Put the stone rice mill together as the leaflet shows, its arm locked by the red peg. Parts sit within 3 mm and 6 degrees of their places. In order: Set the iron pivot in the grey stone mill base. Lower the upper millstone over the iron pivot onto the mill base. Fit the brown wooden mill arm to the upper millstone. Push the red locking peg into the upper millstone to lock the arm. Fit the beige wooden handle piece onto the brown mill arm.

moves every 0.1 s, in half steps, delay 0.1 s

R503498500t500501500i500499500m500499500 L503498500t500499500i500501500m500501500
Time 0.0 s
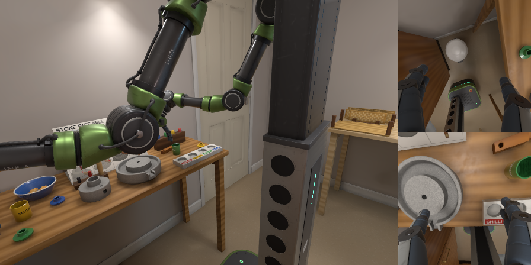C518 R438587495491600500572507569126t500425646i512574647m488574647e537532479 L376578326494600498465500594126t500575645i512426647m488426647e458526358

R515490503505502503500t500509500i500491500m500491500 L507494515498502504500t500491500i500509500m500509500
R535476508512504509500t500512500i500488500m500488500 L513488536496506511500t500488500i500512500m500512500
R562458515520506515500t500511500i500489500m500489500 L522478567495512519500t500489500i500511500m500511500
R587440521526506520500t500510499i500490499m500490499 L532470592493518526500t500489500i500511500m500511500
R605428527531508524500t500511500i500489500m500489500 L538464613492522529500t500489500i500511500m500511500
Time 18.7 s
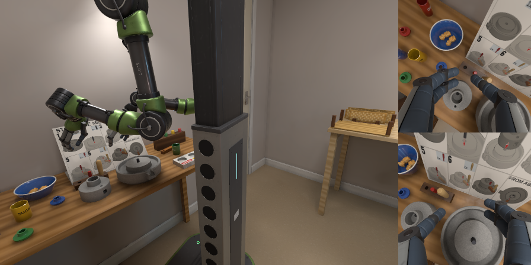C518 R388577478453586518533498594071t500455645i512544646m488544646e503539505 L354566446457589513531501595021t500519646i512482646m488482646e455539414

R462542363500470500500 L447472468
R465542363500470500500 L474484483503494505500
R464542366500470500500
R466544374500468500500
R473548398497470499500
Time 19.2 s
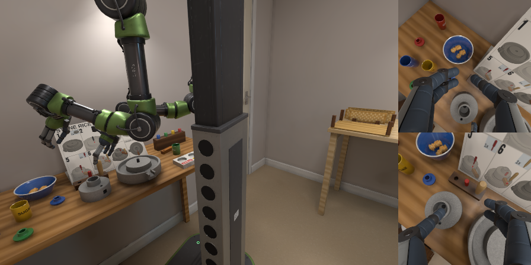C518 R379587448451587508510496599071t500455645i512544646m488544646e485536496 L342561439452587512524500597021t500519646i512482646m488482646e447539414

R480550426498474501500
R490538459
R496520481 L504498502
R501506495
hold
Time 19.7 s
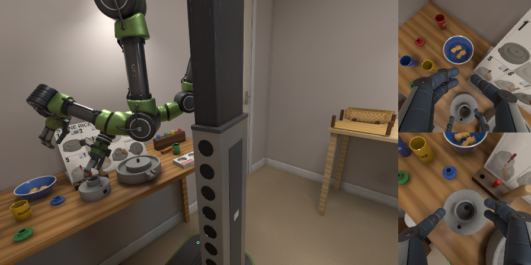C518 R375595435450586501497497600071t500455645i512544646m488544646e479534492 L342561439451587512524500597021t500519646i512482646m488482646e448539414

hold
hold
hold
R504508502500498500500t500503500i500497500m500497500
R506518503t500514499i500490500m500490500
R506528503t500505500i500496500m500496500
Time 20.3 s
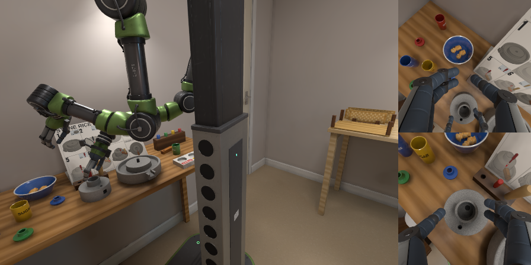C518 R375596435450586501496497600068t500457645i512542646m488542646e479534492 L342561439451587512524500597021t500519646i512482646m488482646e447539414

R506530503t500516498i500487499m500487499
R504532502t500495500i500502500m500502500
R503532501
R503530501
R503524501500500500500
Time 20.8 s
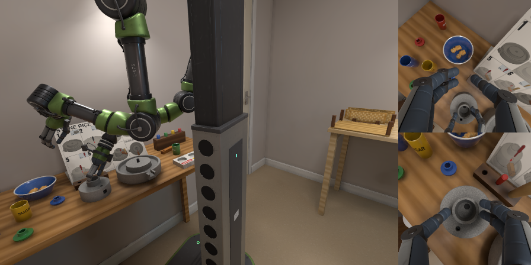C518 R376601436450587501496497600056t500463645i512537646m488537646e478534491 L342561439451586512524500597021t500519646i512482646m488482646e447539414

hold
Ri500501500m500501500
R503502501
hold
hold
